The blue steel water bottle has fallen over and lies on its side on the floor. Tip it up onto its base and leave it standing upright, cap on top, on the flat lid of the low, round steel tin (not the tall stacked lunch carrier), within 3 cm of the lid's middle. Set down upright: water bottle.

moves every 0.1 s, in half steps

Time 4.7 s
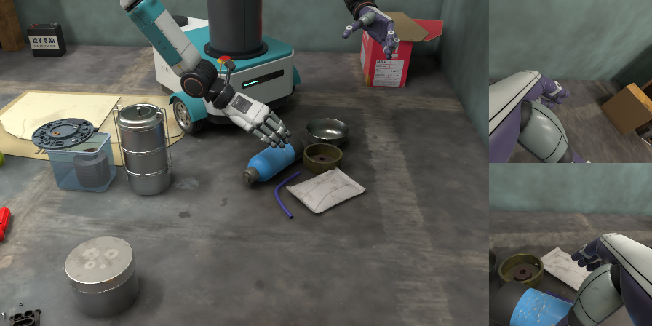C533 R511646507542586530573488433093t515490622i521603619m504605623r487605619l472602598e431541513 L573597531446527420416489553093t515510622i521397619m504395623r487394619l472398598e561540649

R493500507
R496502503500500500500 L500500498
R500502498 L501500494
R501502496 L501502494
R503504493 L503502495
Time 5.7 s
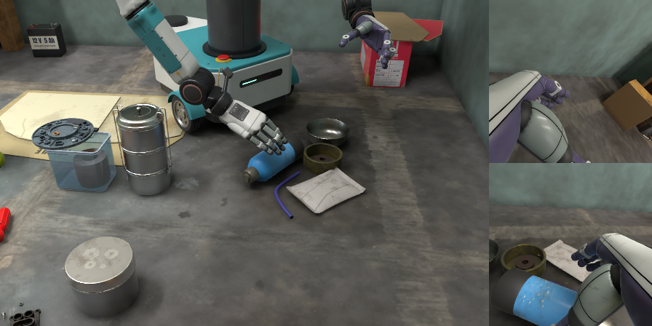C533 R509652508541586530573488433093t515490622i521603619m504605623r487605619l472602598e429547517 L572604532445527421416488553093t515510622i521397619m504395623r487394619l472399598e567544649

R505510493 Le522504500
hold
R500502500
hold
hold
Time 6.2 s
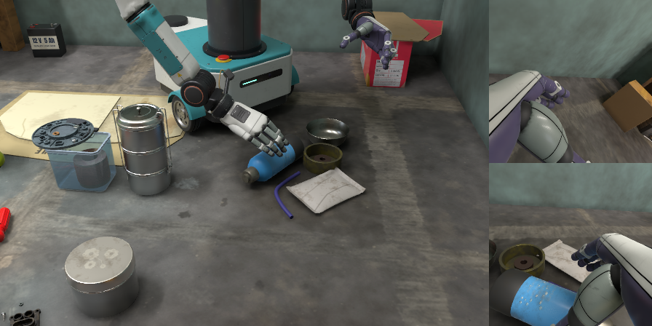C533 R510653508541586530573488433093t515490622i521603619m504605623r487605619l472602598e429549517 L572604532446527421416489553093t515510622i521397619m504395623r487394619l472398598e570545649

R509530506500502500500t500503500i500498501m500497500r500497500l500498501
R516556511t500505500i500496501m500495500r500495500l500497502
R517564513i500496501m500495500r500495500
R512562510500502500500t500505500m500495500r500496500
R508550509t500505500m500495500r500496500l500497501
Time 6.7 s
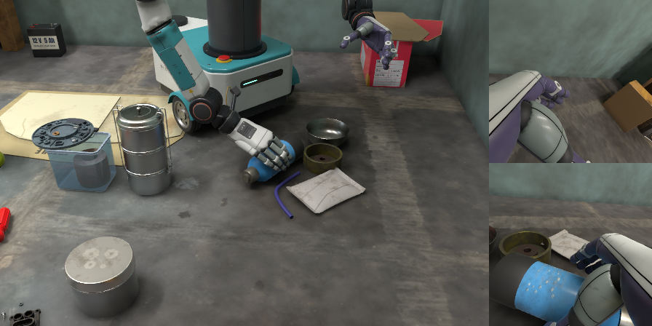C533 R514666510542586530573488432087t515497622i521599620m504598623r488599620l472598600e443556519 L572604531446527421416489553093t515510622i521397619m504395623r487394619l472398598e570545649

R505536507t500505500m500495500r500496500l500497502
R503524504t500505500i500499501m500495500r500496500l500498501
R499514504t500499500i500496501m500495500r500496500l501500500
R493506507t500499500i500501500m500495500r500496500l500498501 L495500505
R493502505i500499500m500495500r500496500l500496502
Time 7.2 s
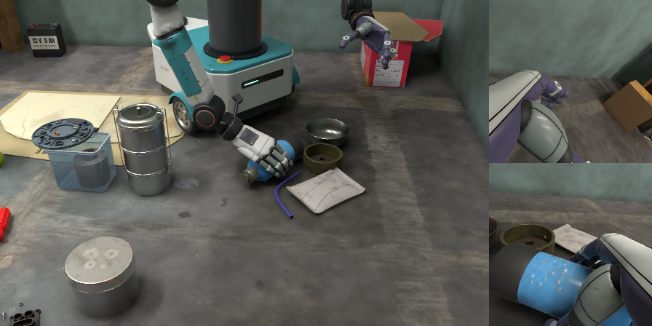C533 R515671511542586529573488432080t515499622i521598621m504591623r488592620l472595602e451559520 L572604532446527421416489553093t515510622i521397619m504395623r487394619l472398598e570544650

Rm500495500r500496500l500501500 L499500496500500500500
Rm500495500r500496500l500502499 L499500496
R503504495m500495500r500496500 L503502493
R504504497i500497501m500495500r500496500 L507502493
R506504497i500493502m499500500r500496500l500501499 L508502497
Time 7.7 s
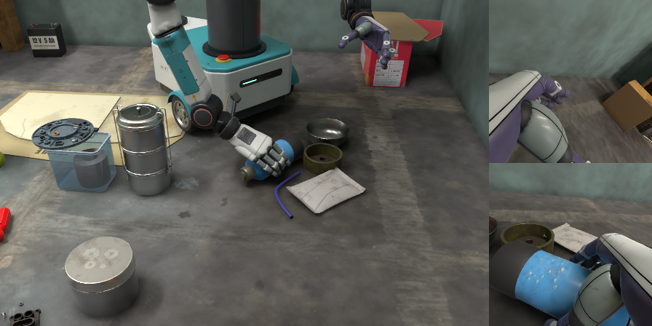C533 R514670511542586529572488432075t515499622i521595621m504584623r488586620l472596601e450559521 L572604532446527421416489553093t515510622i521397619m504395623r487394619l472398598e569545649

R506504497i500490502m500501500r500496500
R504504497i500489501m500502500r500496500l500503499
Ri500493500r500495500l500505498
Ri500496500r500495500
Ri500495500r500495500
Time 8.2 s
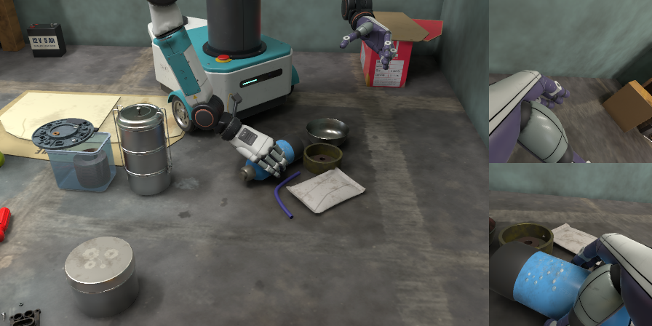C533 R514670511542586529572488432070t515499622i521583623m504585623r488579620l472601599e450559521 L572604531446527421416489553093t515510622i521397619m504395623r487394619l472398598e570545649

Ri500493500r500495500
Rt500506501i500496500m500498500r499500500
Rt501522500i500490500m500494499r500502500l500499500
Rt502537496i499483498m500490498l500499501 L502502502
Rt502539494i499478497m500491498
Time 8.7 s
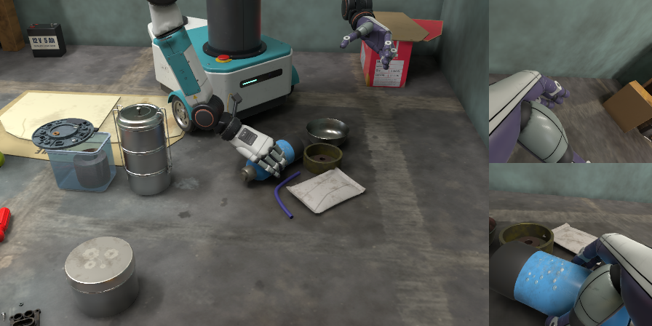C533 R514671511542586529573488432062t515504623i521582623m504581622r488579620l472600599e450559521 L573604532446527420416489553093t515510622i521397619m504395623r487394619l472398598e569545649

Rt503538493i499471495m500489498r500493499
R502504500t503539492m501488498r500492499
R500504500l500499501
R498504502
hold
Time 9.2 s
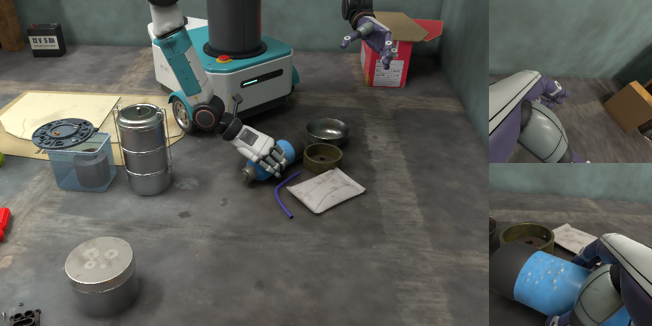C533 R515671511542586530573488433061t514504623i521581623m504580622r487577619l472599600e451559520 L573604531446527420416489553093t515510622i521397619m504395623r487394619l472398598e570545649

Rt504540491r500494499l500498501
L496502501
L494502503
R495504505 L493500505
hold
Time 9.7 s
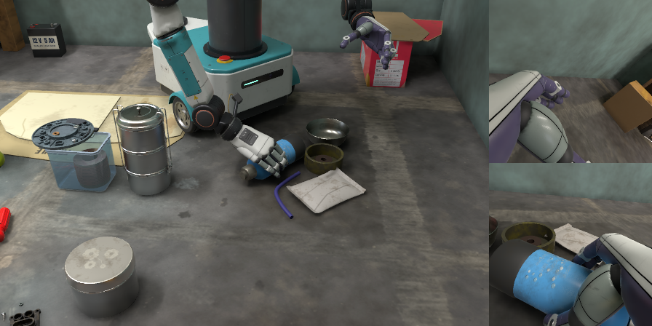C533 R515671512542586529573488432061t517505623i521582623m504580622r487576619l472597601e451559520 L572604532446527420416489553093t515510622i521397619m504395623r487394619l472398598e569545649

hold
Rt499539491l500501500 L501502494
R503498493 L503502491
R503480493 L505502493
R501460496498500502500l500499501 L506502497
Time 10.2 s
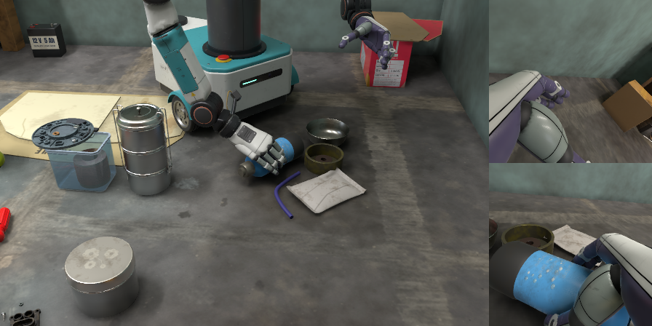C533 R514668511542586529572488432061t516505623i521582623m504580622r487576619l471598600e447558521 L572604532446527421416489553093t515510622i521397619m504395623r487394619l472398598e569545649

R501442492493500507500
R494428487486498513500 L504502499
R486420478479496518500t500539491r501494499l501498501
R478420469475496521500
R468424457474496523500
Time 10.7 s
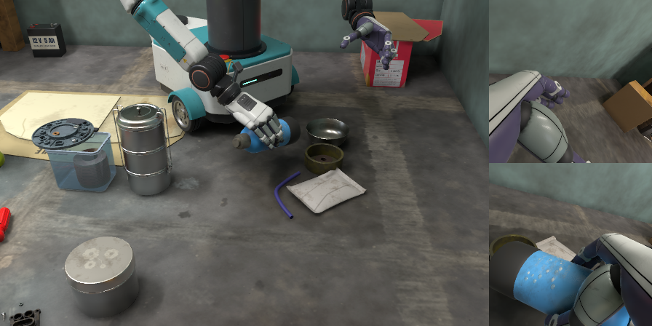C533 R509647505526595514576489436061t516505623i521582623m504580622r488576619l472595602e426549533 L572604531446527420416489553093t515510622i521397619m504395623r487394619l472398598e570545649

R458432444472496523500l500498501
R450442438474498523500
R446450434475498521500
R443456429475498521500t499539491l500498501
R442462427477498520500
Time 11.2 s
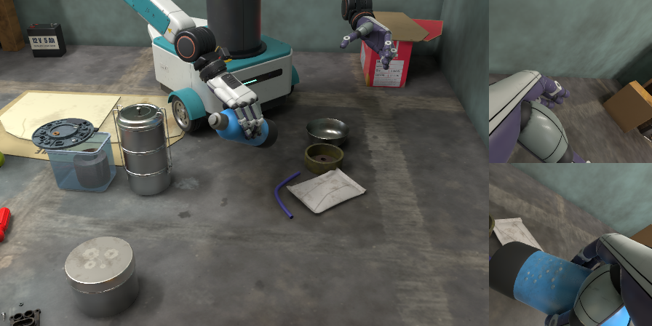C533 R494632486505599490580490441061t515505623i521582623m504580622r488577619l472593603e417543543 L572604532446527420416489553093t515510622i521397619m504395623r487394619l472398598e569545649

R440468427479498518500
R438474424479498518500l500498501
R434478424481498520500
R432482425481498518500
R432484425481498518500r500494499l500498501
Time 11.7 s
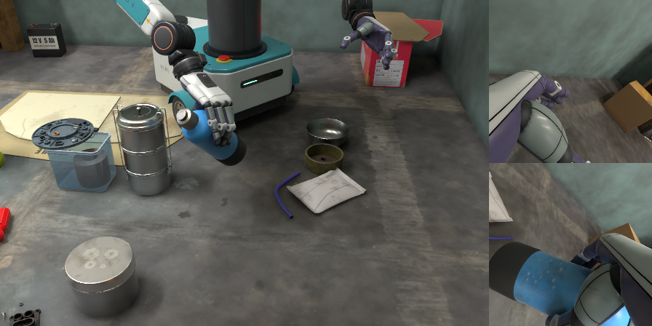C533 R476625464489595471583493444061t515505623i521582623m504580622r488577619l472590604e412537538 L573604531446527420416489553093t515510622i521397619m504395623r487394619l472398598e570545649

R432486425481498518500
R434488424481498518500
R430490425479498518500l500498501
R427490430479500518500
R428496427479500520500 L498500500
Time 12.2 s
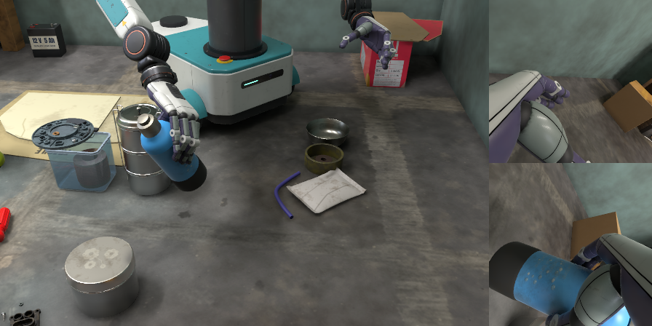C533 R458622443474585453585496447061t515505623i521582623m504580622r487577619l472588605e411535532 L572604532446527420416489553093t515510622i521397619m504395623r487394619l472398598e569544650

R430500423479498520500 L501500496
R433502418477498520500 L501500494
R439506417476498523500 L503502493
R443512419476498525500 L505502495
R450514424474496525500 L506502497
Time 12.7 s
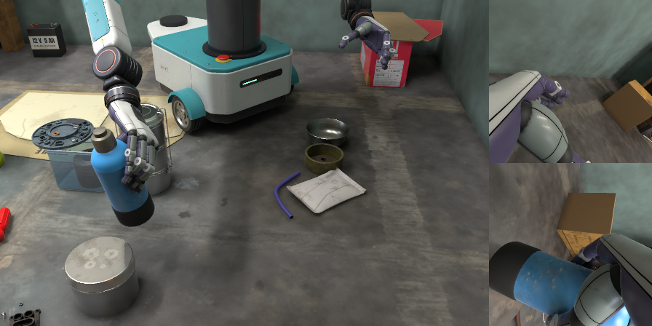C533 R438622421460565435586502449061t515505623i521582623m504580622r487577619l472588605e418542528 L572604532446527421416489553093t515510622i521397619m504395623r487394619l472398598e569545649

R456516433476496523500 L504502497
R462520444483498517500t501539490i499471495l500498500 L504502499
R467524451488500510500
R475526464495500505500m500490498l501500500
R486526478t501538490l500504499
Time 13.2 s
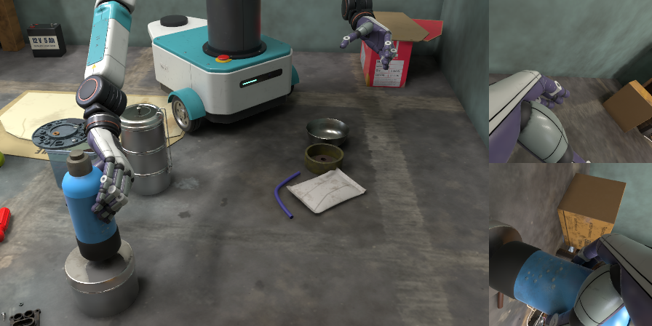C533 R428627408454552428586506450061t515505623i521582623m504580622r487577619l472587605e432551518 L572604531446527421416489553093t515510622i521397619m504395623r487394619l472398598e570545649

hold
R499506496500500500500m500489498r501494500l500499500
hold
Rl500499500
Rt499537491r501493499l500503499
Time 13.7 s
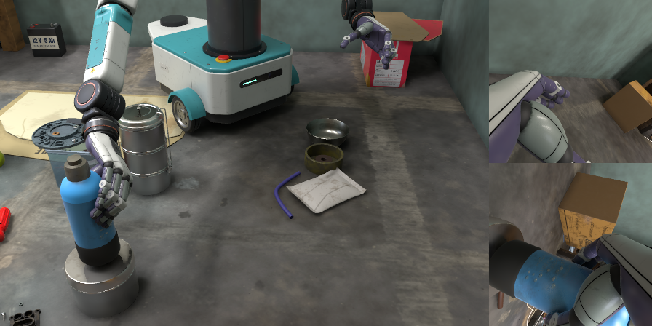C533 R428628407454551427586506450061t516506623i521583623m503581623r487577620l472587605e434551516 L573604532446527420416489553093t515510622i521397619m504395623r487394619l472398598e570545649

hold
R498504498l500504499
R494504499
R494502501
R492502503m501489498l500499500
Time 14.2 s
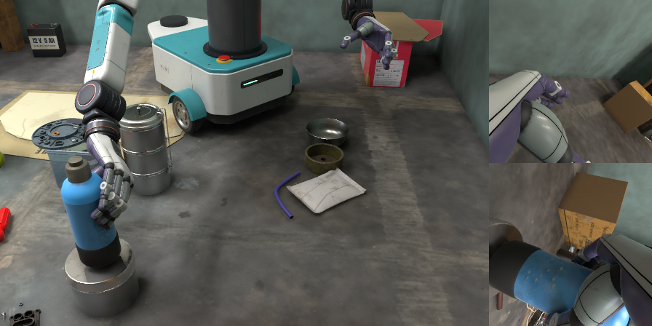C533 R429628406454551427586505450061t516505623i521582623m503580623r488577620l472592603e435551515 L573604531446527420416489553093t515510622i521397619m504395623r487394619l472398598e570545649

R494502503
R495502505
R491500506l500503499
R491504506502500502500 L496500503
R494510501 L500500498
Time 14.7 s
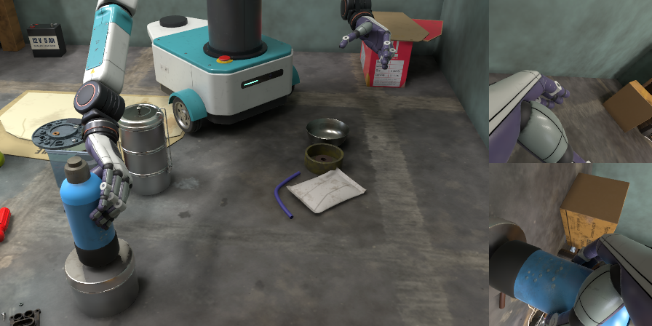C533 R427629407454552428586507450061t516505623i521582623m504581623r488577620l472594602e434551515 L572604532446527420416489553093t515510622i521397619m504395623r487394619l472398598e569544650

R499512496502500502500 L501500494
R503514493502500502500 L501500494
R507514493502500502500t498537490 L503502495
R511514492502498502500 L505502495
R511514492 L506502497
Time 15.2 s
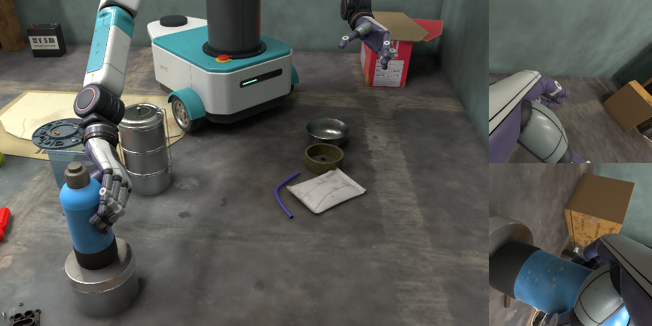C533 R427631407453552429586509450061t515506623i521582623m504581623r488577620l472594602e436551513 L572604532446527421416489553093t515510622i521397619m504395623r487394619l472398598e569545649

R507512493 L504502499
R504516497 L504502499
R500504498 L500502498
R502504500 L498502500
hold
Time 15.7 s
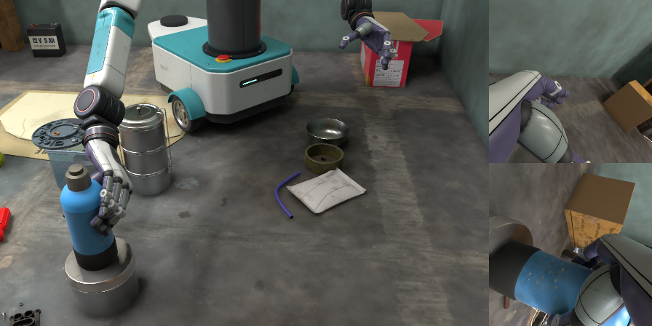C533 R427631406453552428586509450061t513506623i521582623m504581623r488578620l472594602e436551512 L572604531446527421416489553093t515510622i521397619m504395623r487394619l472398598e569545649

Rt502536491r500493499
hold
hold
R504504499t502535492i499473496
Rt501518498i500486499m500495499r500497500
R502504502t500501500i500501500m500501500r500501500 L500502500
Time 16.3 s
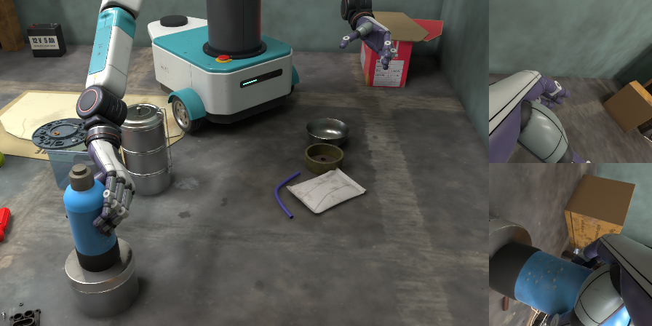C533 R429631406454552428586509451062t514505623i521582623m504581623r487578620l472594602e437551512 L572604532446527420416489553093t515510622i521397619m504395623r487394619l472398598e569545649

R496504503t499500500l500501500
R494504503t500500499i500501500m500501500r500501500
R494504503t500501500m500501500r500501500l500501499
R496502501t500499500i500501500m500502500r500502500l500502499
R494502503t501497500i500505500m500506500r500506500l500504498 L496500501
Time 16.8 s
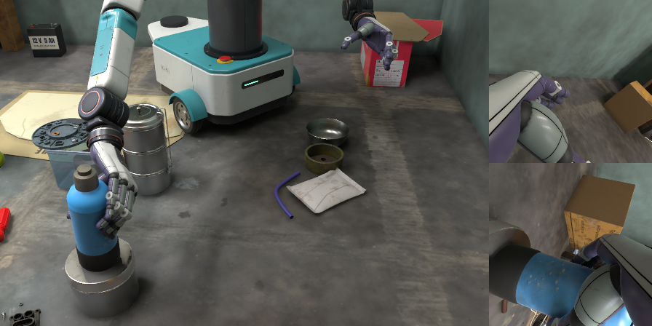C533 R430632405454552428587509451067t513502623i521585623m504583623r487580620l472595602e438551511 L573604531446528420416489553093t515510622i521397619m504395623r487394619l472398598e570545648

R491498506t502497499i500508499m500509500r500512500l500506497 L494500503
R489498508t502495499i500509499m500510500r500513500 L494500503
R490502504t502493498i500509498m500510500r500513500 L496500501
R494504501t501492499i500509498m500511500 L497500496
R500502498t500493500i500508497m500510500r501508500 L501500494
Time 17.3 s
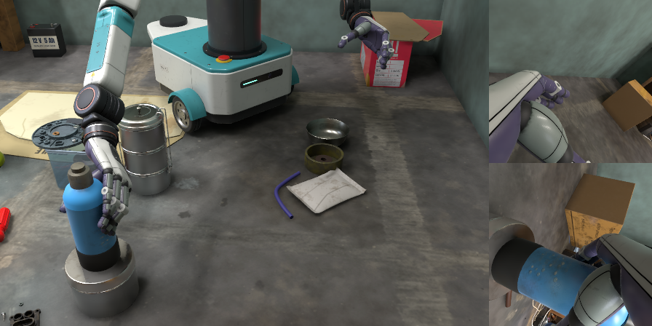C533 R426631408453552429586509450090t515493621i521598621m504598623r487598620l472601599e435551514 L571604532446527421416489554093t515510622i521397619m504395623r487394619l472398598e569545650

R511496504t500496501 L505502493
R525488514t500499501 L507502495
R533480529r500503499 L506502497
R535470538 L504502499
R537462546
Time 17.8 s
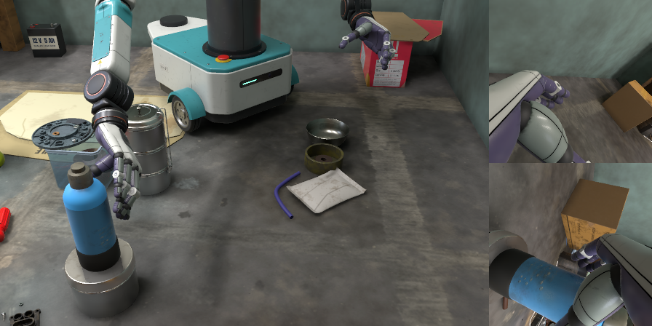C533 R432626414453552429586509450093t515490622i521603619m504605623r488605619l472601599e429551525 L572604531446527421416489553093t515510622i521397619m504395623r487394619l472398598e569545649

R537458550
R535462547
R527468536
R516484520
hold
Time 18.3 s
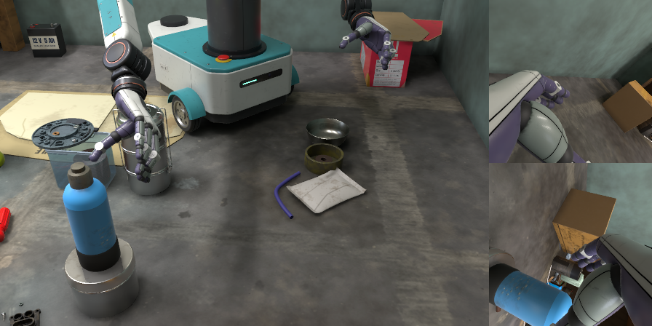C533 R439616425453552429586509450093t515490622i521603619m504605623r488605619l472601599e423548538 L572604532446527420416489553093t515510622i521397619m504395623r487394619l472398598e569545649

hold
hold
hold
hold
hold
